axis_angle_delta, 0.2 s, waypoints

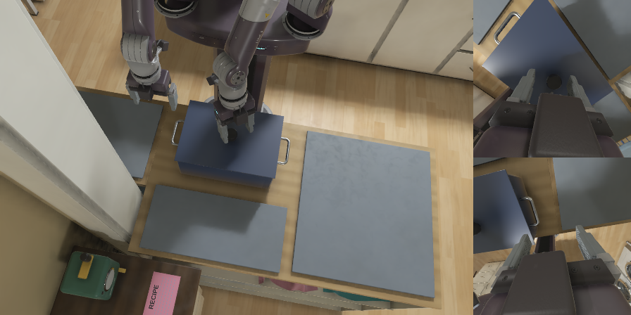R 374 -176 200, 0 0 -100, 0 -100 0, 92. L 405 55 167, 19 14 -97, 60 -80 0, 66. Base. Camera 869 96 1080, -39 -3 -92, -18 98 4

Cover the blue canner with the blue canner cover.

right position: 0.1 0.1 0.0; rotation: -0.97 0.23 -0.02 0.2
left position: 2.0 4.2 2.8; rotation: -0.58 0.81 0.05 6.3
base: 0.0 0.0 0.0
